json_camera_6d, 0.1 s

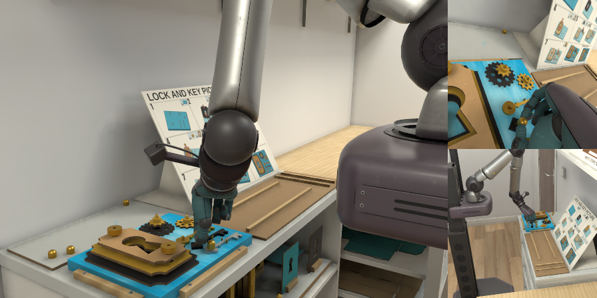R -44 159 743, -12 97 21, -11 -22 97, 3, tips 18 33 106, 18 58 108, 7 44 68, -10 42 60, -21 40 54. Base. Camera 346, 0 -98 -22
{"arm": {"position": [-0.044, 0.159, 0.743], "rotation": [-0.987, -0.091, -0.136, -0.113, -0.220, 0.969], "gripper": 0.003, "thumb": [0.018, 0.033, 0.106], "index": [0.018, 0.058, 0.108], "middle": [0.007, 0.044, 0.068], "ring": [-0.010, 0.042, 0.060], "little": [-0.021, 0.040, 0.054]}, "base": [0.000, 0.000, 0.000]}

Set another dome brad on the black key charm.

{"arm": {"position": [-0.046, 0.164, 0.744], "rotation": [-0.988, -0.076, -0.133, -0.113, -0.225, 0.968], "gripper": 0.000, "thumb": [0.017, 0.035, 0.105], "index": [0.019, 0.054, 0.106], "middle": [0.007, 0.044, 0.067], "ring": [-0.010, 0.042, 0.059], "little": [-0.021, 0.040, 0.055]}, "base": [0.000, 0.000, 0.000]}
